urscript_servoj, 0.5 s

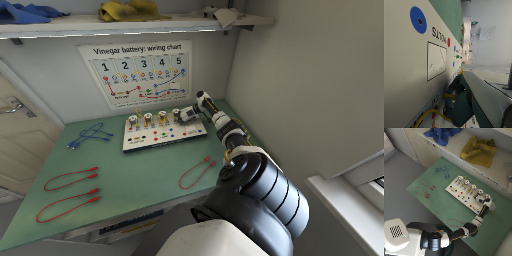R joints 29 50 53 98 -73 -138, 529 -534 891, 74 -6 -67, 8 100 1, 1, tips 15 36 105, 18 58 109, 6 45 62, -10 44 56, -22 42 51. Torso joints 380. Base. Head -50 45. Camera 50 -67 1483, 44 -54 -72, -77 -64 1
servoj([0.5086, 0.8707, 0.9191, 1.7115, -1.2678, -2.4123])
rq_move(254)
set_thumb([0.015, 0.036, 0.105])
set_index([0.018, 0.058, 0.109])
set_middle([0.006, 0.045, 0.062])
set_ring([-0.010, 0.044, 0.056])
set_little([-0.022, 0.042, 0.051])
set_torso([0.380])
set_base([0.000, 0.000, 0.0000])
set_head([-0.8813, 0.7848])

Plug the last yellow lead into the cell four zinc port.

servoj([0.4676, 0.8928, 0.9829, 1.7306, -1.2521, -2.3726])
rq_move(223)
set_thumb([0.018, 0.027, 0.108])
set_index([0.017, 0.067, 0.108])
set_middle([0.006, 0.044, 0.075])
set_ring([-0.010, 0.040, 0.066])
set_little([-0.021, 0.039, 0.058])
set_base([0.000, 0.000, 0.0001])
